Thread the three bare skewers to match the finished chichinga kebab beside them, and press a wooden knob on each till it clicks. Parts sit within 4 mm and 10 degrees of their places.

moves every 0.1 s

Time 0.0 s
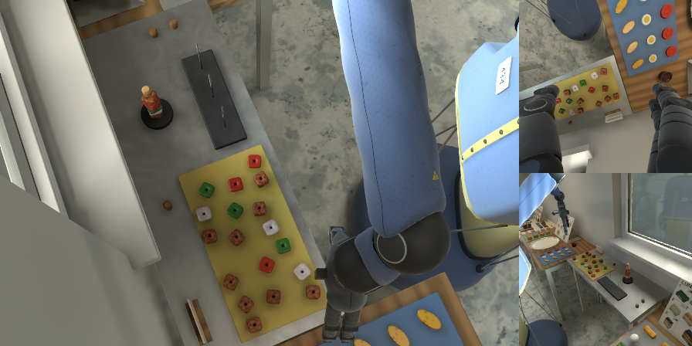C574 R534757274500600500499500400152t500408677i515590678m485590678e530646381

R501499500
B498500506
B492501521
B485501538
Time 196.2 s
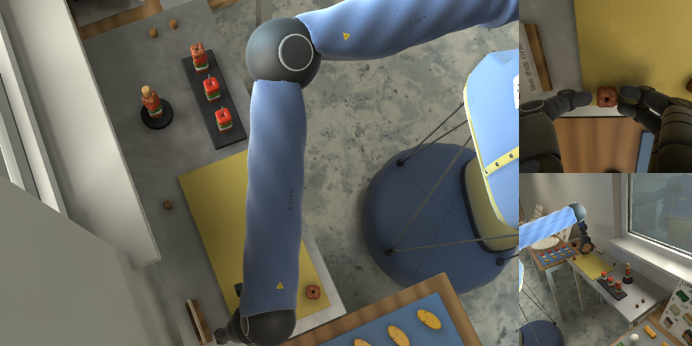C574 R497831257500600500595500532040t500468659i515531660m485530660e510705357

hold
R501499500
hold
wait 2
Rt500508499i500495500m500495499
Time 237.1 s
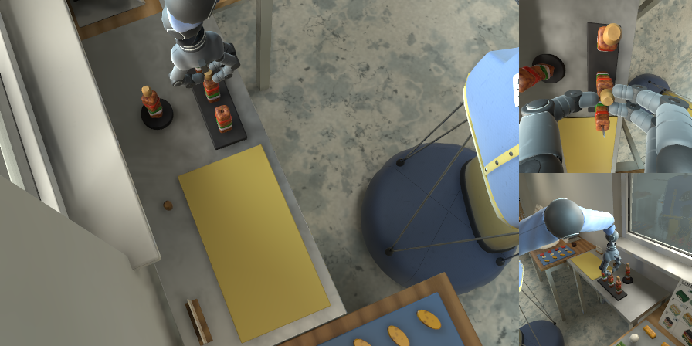C574 R470802394510599502592490537021t500477658i515521659m485519659e522678474

Rt500494501i500507501m500510501
Ri500503501m500504501
hold
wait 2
R501494499
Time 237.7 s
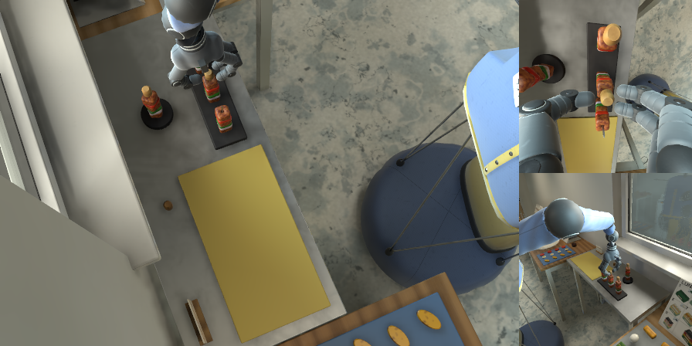C574 R470802394510599502592489537031t500472659i515526660m485526660e522678474

R501486498
R499480493500502501500
R496478484499505501500
R493483476499509501500
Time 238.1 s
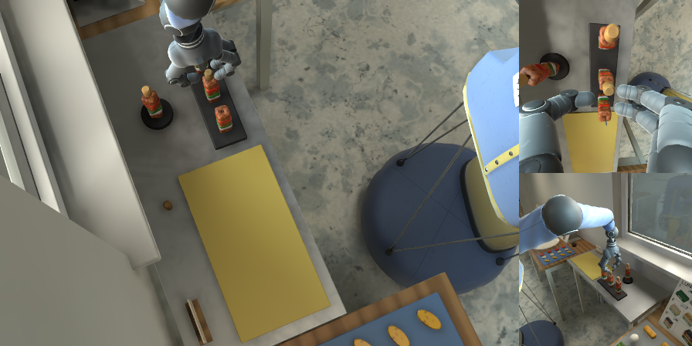C574 R469795391510600501594491534031t500472659i515526660m485526660e523675473

R491492471499513502500
R490500468498517502500e490506487
R491503470497518503500e490510489
R492505471497518503500e490514492
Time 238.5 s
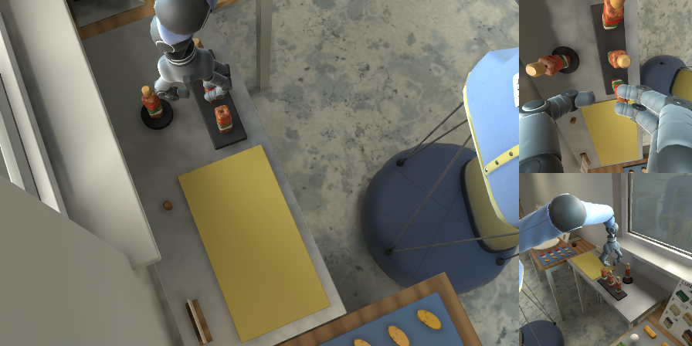C574 R464794379507600497599494512031t500472659i515526660m485525660e519677467

R492507472497518503500e489516491
R492508472497518503500e489515490
R492509472497517503500
R492510472497517503500
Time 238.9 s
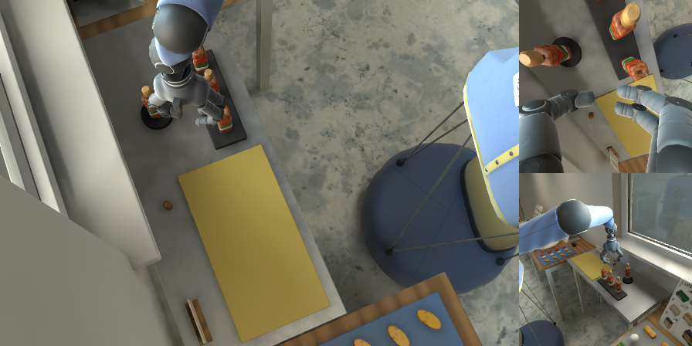C574 R461798368503600493599497488031t500472659i515526660m485525660e514682462

R492511472497518503500
R493512473497518503500
R493512474497518503500
R493512474497518503500
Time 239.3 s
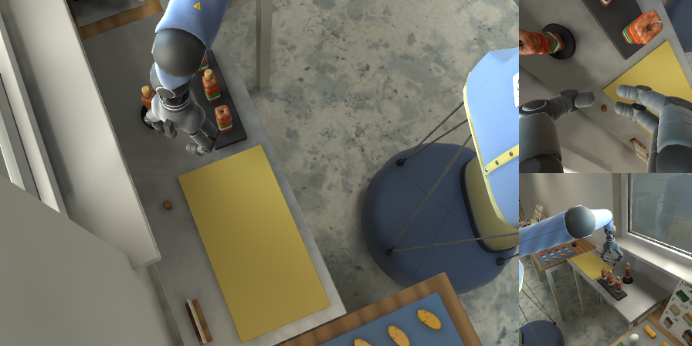C574 R457803357497599489593499463031t500472659i515526660m485525660e510689456

R492512473497517503500e490514482
R492514473498517503500
R493514474498518503500
R494515474497518503500
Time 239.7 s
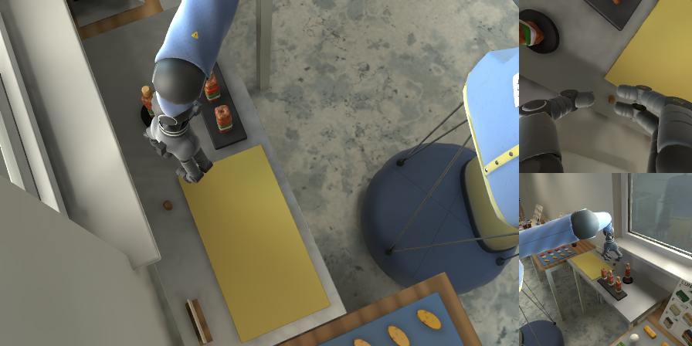C574 R453810344490599488578501437031t500472659i515526660m485525660e506694448

R493515475497518503500
R493517474497517503500
R492520472498517503500e490519473
R493521473498514503500e491518473
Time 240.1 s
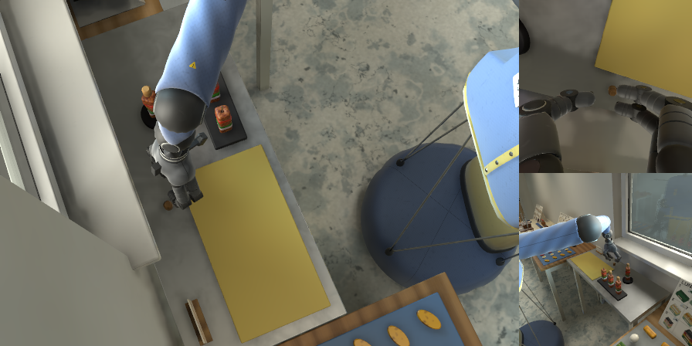C574 R449818333483598488559500419031t500472659i515526660m485525660e502702438

R494518477499508502500
R497513487499503501500
R500505494499501501500
hold
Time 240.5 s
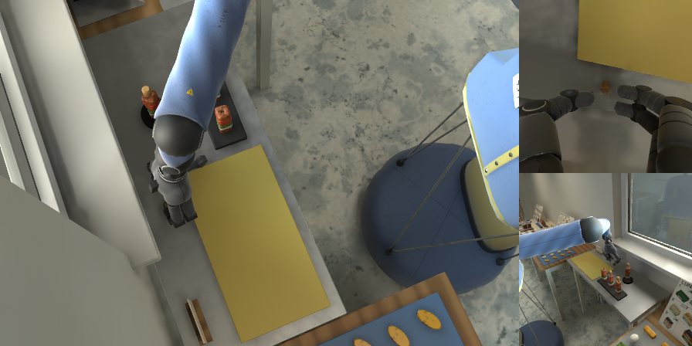C574 R447824327481597488552500415031t500472659i515526660m485525660e500706432

R501498500
hold
R499503498
R496508498
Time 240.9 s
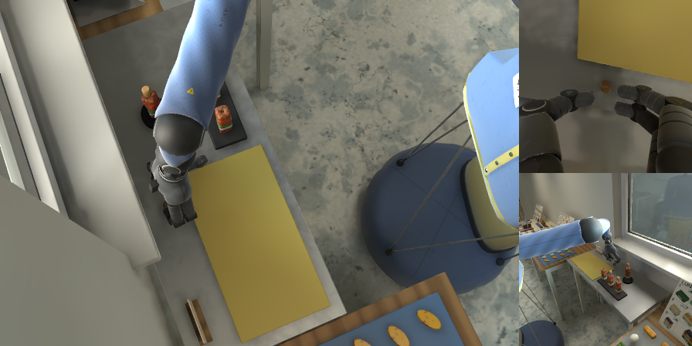C574 R446825327481597488552500415031t500472659i515526660m485525660e500707432

R495514498
R496518498
R498517498
R499513499
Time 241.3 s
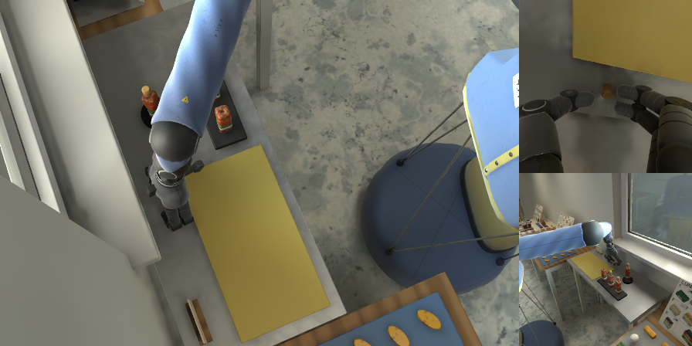C574 R444832326481597488552500415031t500472659i515526660m485525660e499712430

R501508499
R502503499
hold
hold
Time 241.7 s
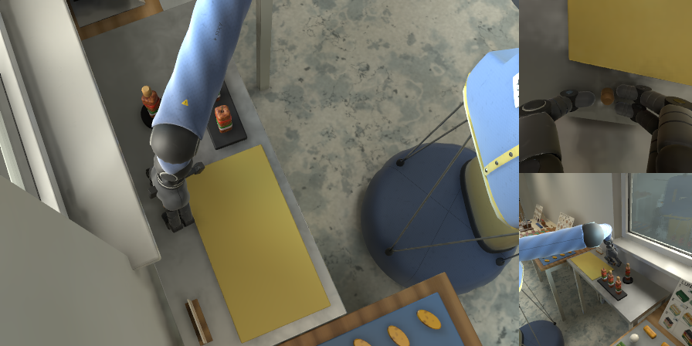C574 R444834326481597488552500415031t500472659i515526660m485525660e499713430

hold
Rt500507500i500495500m500495500
hold
Rt500506500m500495500
Rt500503500i500496500m500495500
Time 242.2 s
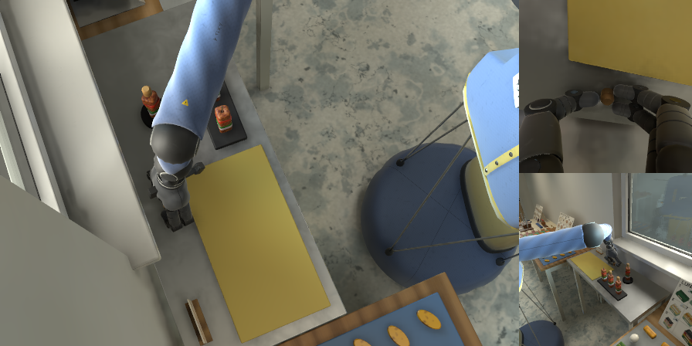C574 R444835326481597488552500415019t500479659i515521660m485521660e499713430

Rt500502500i500496500m500495500
Rt500502500i500496501m500495500
Rt500503500i500496501m500495500
Rt500504500i500496501m500495500
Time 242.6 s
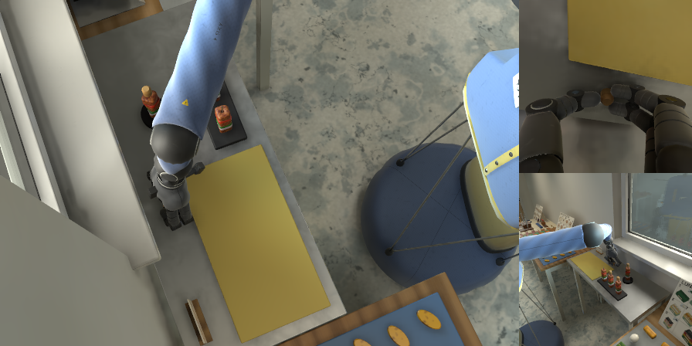C574 R444834326481597488552500415012t500481659i515517660m485515660e499713430

Rt500499500i500500501m500499500
Rt500503497i500497498m500498498
Rt500508495i500493496m500494496
Rt500512493i500491495m500491495
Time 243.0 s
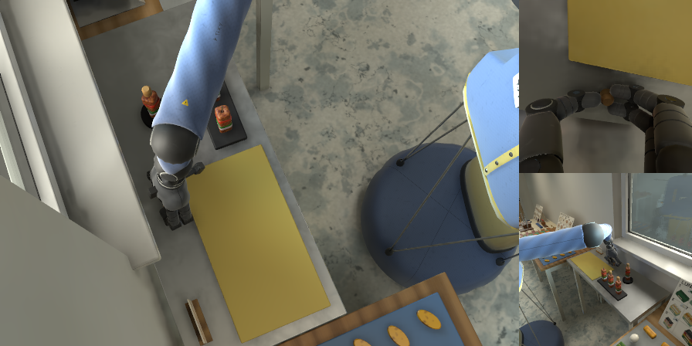C574 R444835326481597488552500415010t500482658i515516660m485514659e499713430

Rt500510495m500492496
Rt500510496i500489495m500492497
R501496499
R501490499e500495497
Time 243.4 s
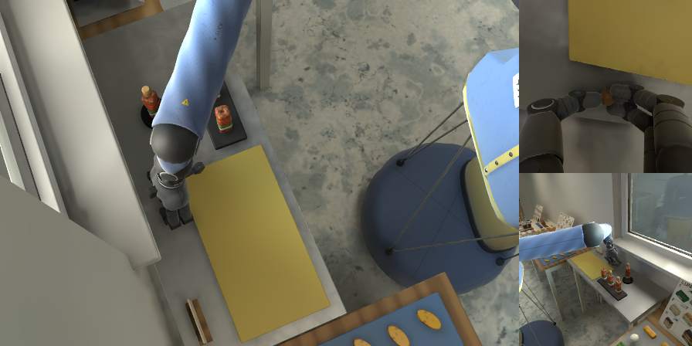C574 R444834326481597488552500415008t500484658i515516660m485512659e499713430

R501479500e502486501
R502466501500498500500
R504460504500493499500
R505460507501487498500
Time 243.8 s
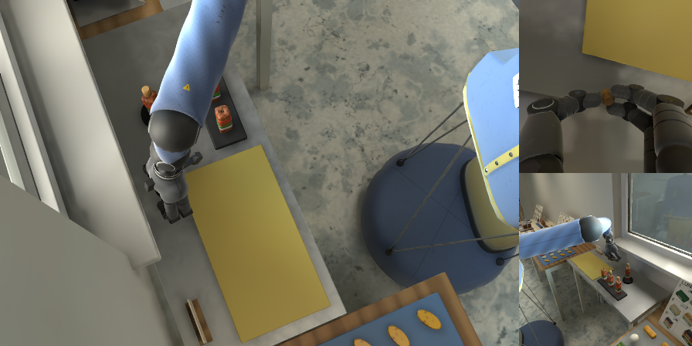C574 R445820327482597487558500418007t500484658i515516661m485512659e500705433

R506464509501483498500i500488493
R508469509500482498500
R509473512500482498500e507483516
R510475514500482498500e508482516
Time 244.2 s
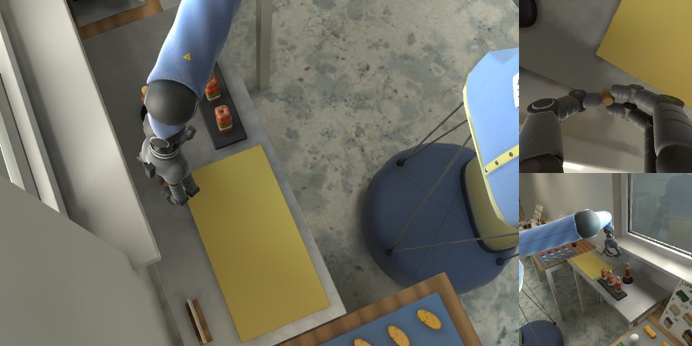C574 R448809331487598483575498434007t500484658i515516660m485512659e503696440

R511475515500482498500
R512478517500482497500
R514480518500482497500
R515482519500482498500
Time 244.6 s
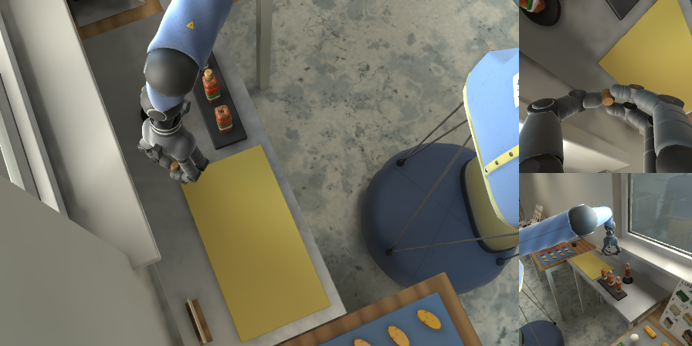C574 R454799340496598480591496460007t500484658i515516660m485512659e507689448

R515483520501481498500
R516485521501482497500
R516486521500482497500
R516488522500482498500
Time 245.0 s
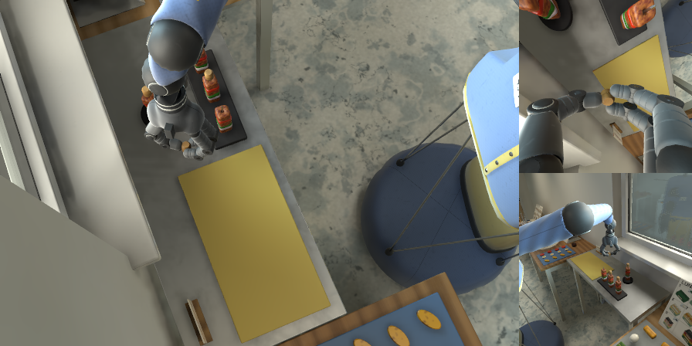C574 R460793349504598480599493486007t500484658i515516660m485512659e511685456

R517489523501482498500e509488513
R518491523501482497500e509488511
R517492522500482497500
R517494522500481498500
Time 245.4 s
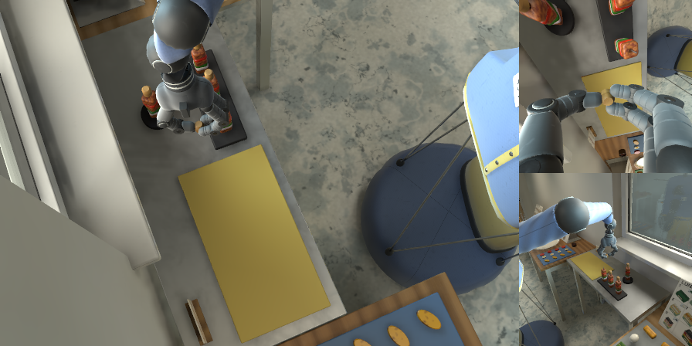C574 R468790359512598482599490513007t500484658i515516660m485512659e516680463

R518494524501482498500t500509496i500487492
R520494526501483498500
R519496524501485498500
R516497521501491498500
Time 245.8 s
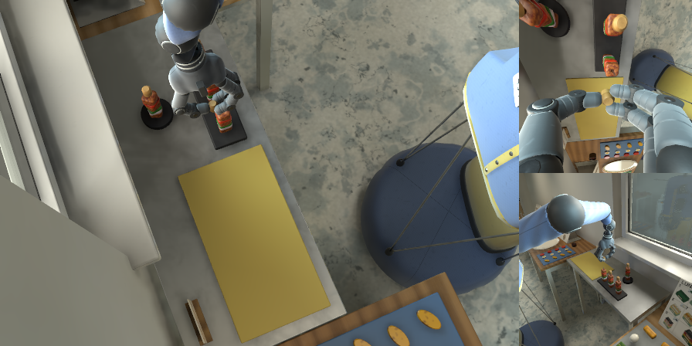C574 R475788370517597486593489536007t500484658i515516660m485512659e520676469

R512498515501496499500
R508498509e504499507
R504498504500499500500e502498503
hold
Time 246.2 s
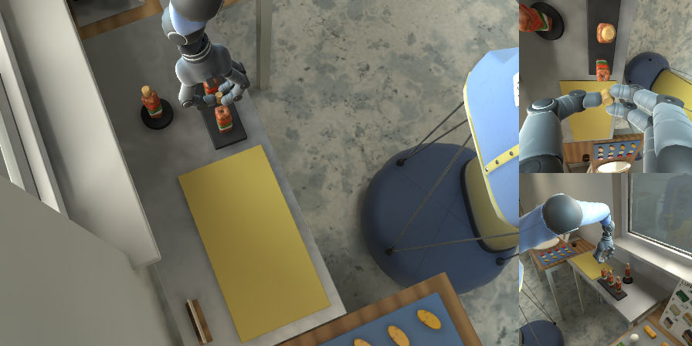C574 R478788374518597486592488538007t500484658i515516660m485512659e522675473

R501499499
hold
hold
R502505500505500498500t500512494i500484490m500491496
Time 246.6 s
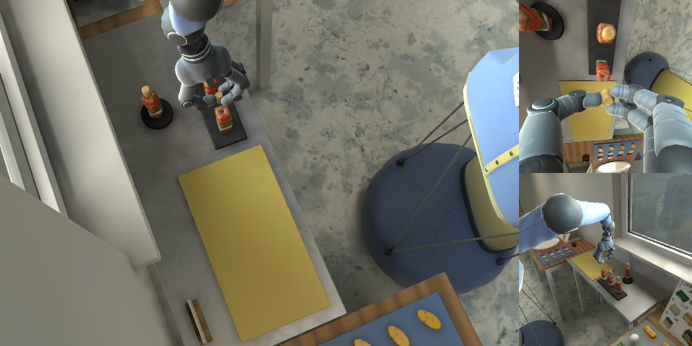C574 R478788374519597487592488538007t500484658i515516660m485512659e522675473

R502513500508499497500t500513493i500483489
R501520498507499498500t500514493i500482488m500489495
R501522498505500499500
R502517500
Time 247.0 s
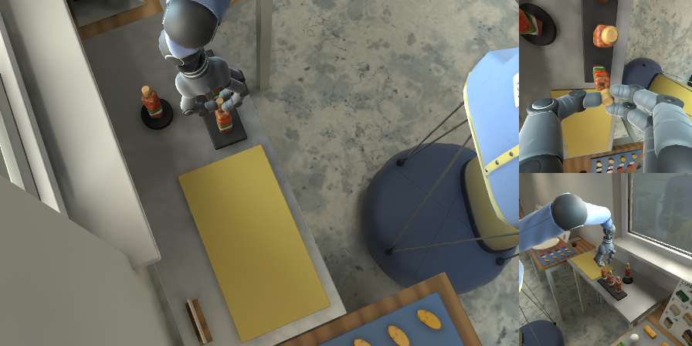C574 R478796374522598496591481537007t500484658i515516660m485511659e518676464

R502509500
R502505500
R501505499
R501505499
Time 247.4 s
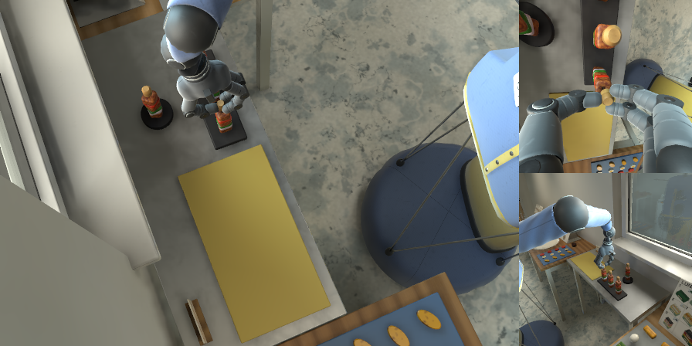C574 R478800375522598496591481537007t500484658i515516660m485511659e517678464

R501505499
R501505499
R501505499
hold
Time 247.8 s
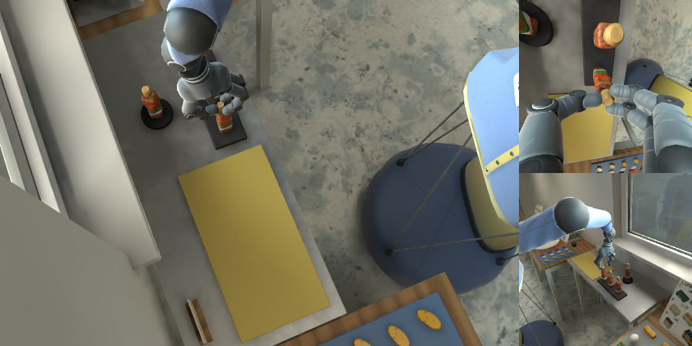C574 R478802374522598496591481537007t500484658i515516660m485511659e516680463

hold
R501500500
R502496500e501497498
R502496499
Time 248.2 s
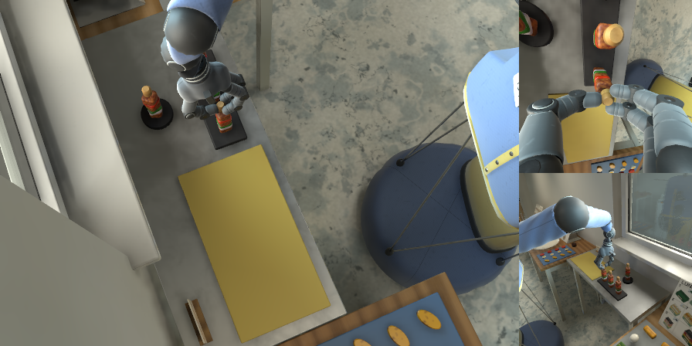C574 R478801375522598496591481537007t500484658i515516660m485511659e516679463

R502496499
hold
hold
R501486499
R501474499i500482487m500491496
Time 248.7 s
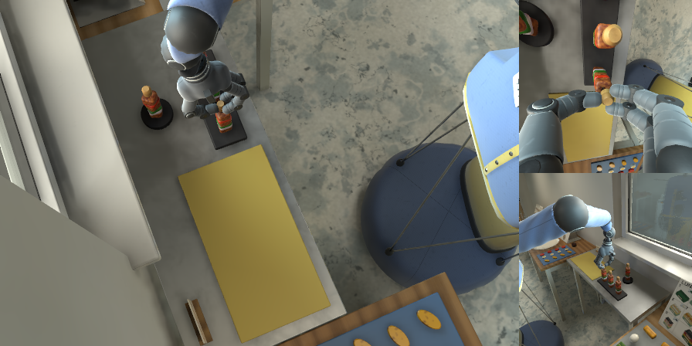C574 R478799375522598496591481537007t500484658i515516660m485511659e517677463

R502468499
R502471499
R501482499
hold
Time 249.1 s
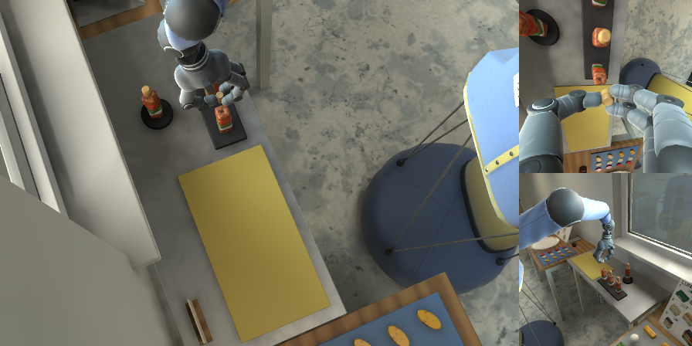C574 R478789375521598496591482537007t500484658i515516660m485511659e520672464

hold
hold
R502505499500500505500
R502513499500500509500
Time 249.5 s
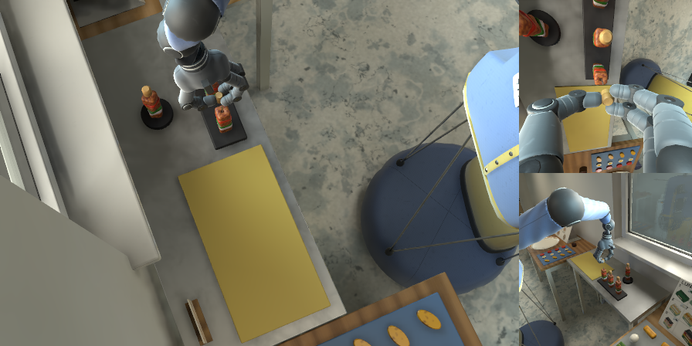C574 R478789374519598496591484537007t500484658i515516660m485511659e520672465

R502519500499500508500e500509509
R502521499499500505500
R501516499
R501509499500500501500
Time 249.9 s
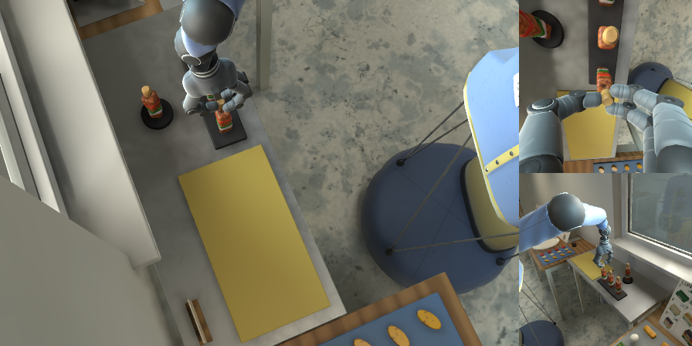C574 R478798374511599496592491537007t500484658i515516660m485511659e519676467

R501505499
R502505499
R501505500
R501505500
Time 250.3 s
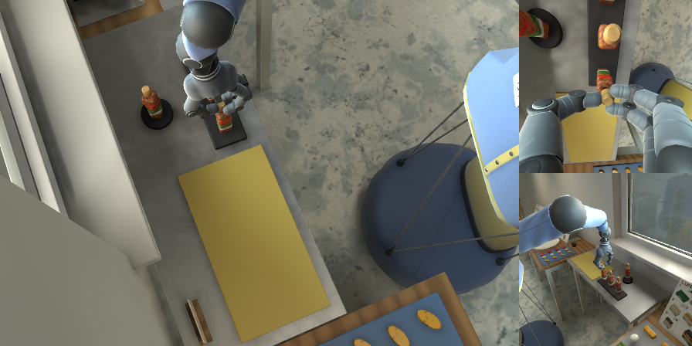C574 R478801374511599496592491537007t500484658i515516660m485511659e519678467

R501505499
R501505499
R501506499
hold
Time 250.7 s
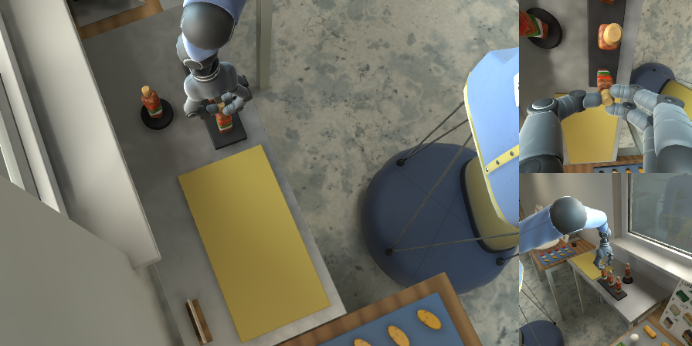C574 R478802374511599496592492537007t500484658i515516659m485511659e518678467

hold
R501500499
R501496499t500513494i500480487m500491497
R501496499
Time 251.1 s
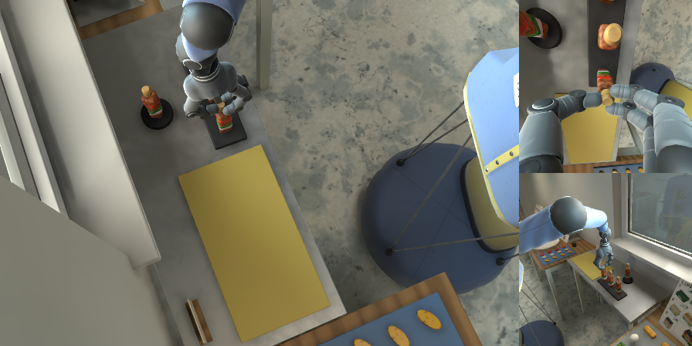C574 R478801374511599496592491537007t500484658i515516660m485511659e518678467

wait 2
Rt500507497i500490494m500495498
Rt500500499i500500499m500499500
Rt500499500i500502500m500501500
Rt500497500i500503500m500503500
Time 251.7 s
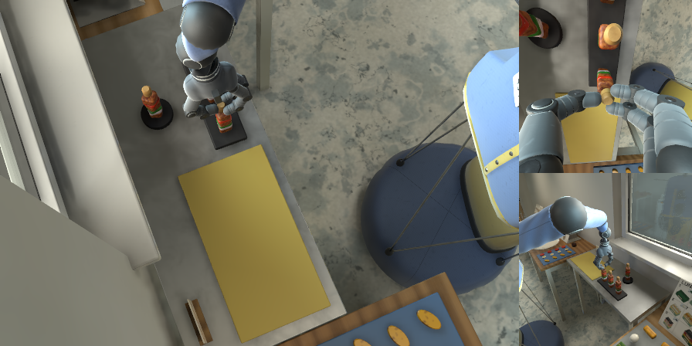C574 R478801374511599496592491537009t500483659i515517660m485512660e518678467

Rt500497499i500504499m500504499
R501498500t500492499i500508499m500511499
Rt500489501i500512499m500516499
Ri500508500m500514500
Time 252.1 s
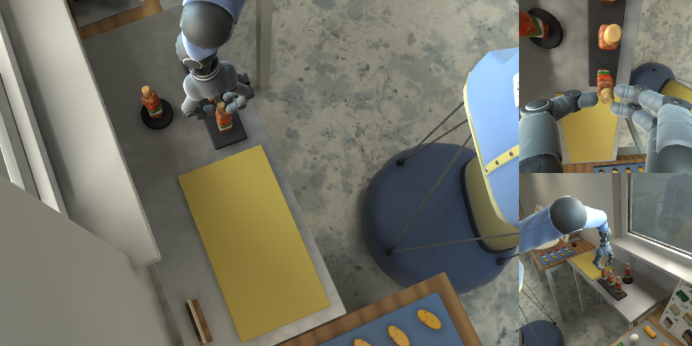C574 R478801375511599496592491537026t500475658i515525659m485522659e519678468

Rt500495501i500504501m500507501
Ri500500501
hold
Rm500499500
R502494499
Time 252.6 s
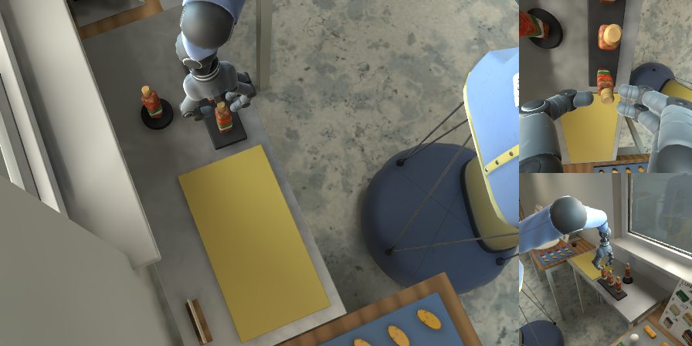C574 R478801375511599496592491537036t500470659i515528660m485529660e519678468

R502487499
R502477499500500501500
R504467499501500502500e509482501
R511461498502500503500e512476501
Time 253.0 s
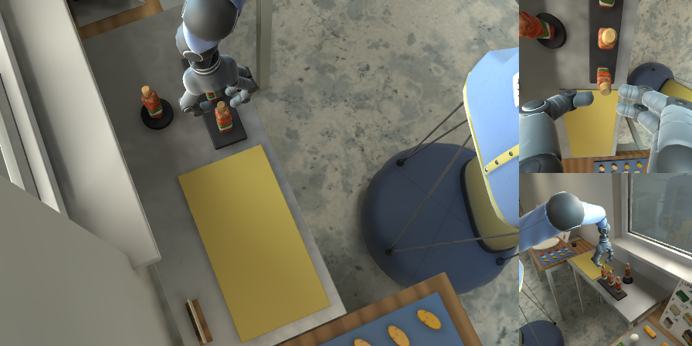C574 R478792375510599496593493537036t500470659i515528660m485528660e521673468

R519459497502500504500e515475503
R526462496502500505500
R532468496503499505500
R531477496502499504500
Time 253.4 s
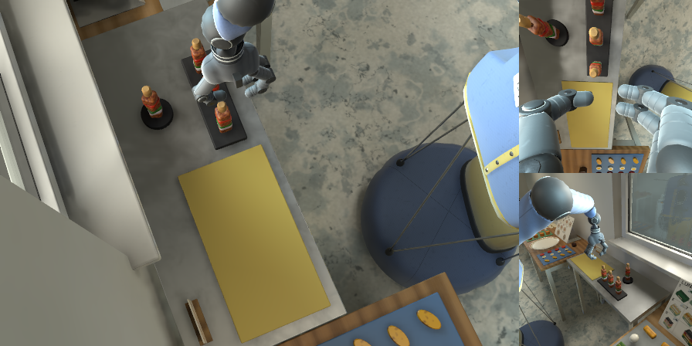C574 R488777374502600499593499537036t500470659i515528660m485528660e528662471

R526486496501500502500
R516494497501500501500
R507498498
hold
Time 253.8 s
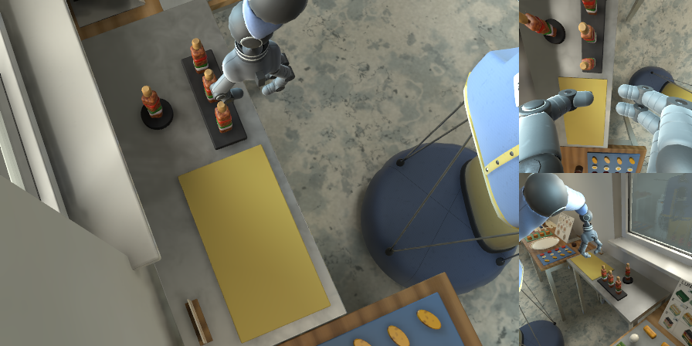C574 R495773373499600500593501538036t500470659i515528660m485528660e530660472

hold
hold
hold
hold
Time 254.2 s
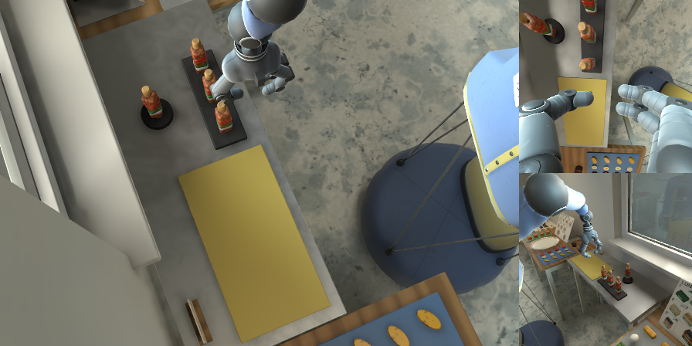C574 R495773373499600500593500538036t500470659i515528660m485528660e530660472

hold
hold
hold
hold
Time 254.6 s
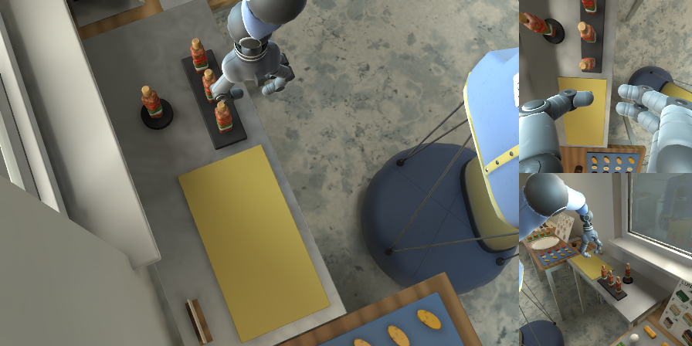C574 R495773373500600500593500538036t500470659i515528660m485528660e530660471

done
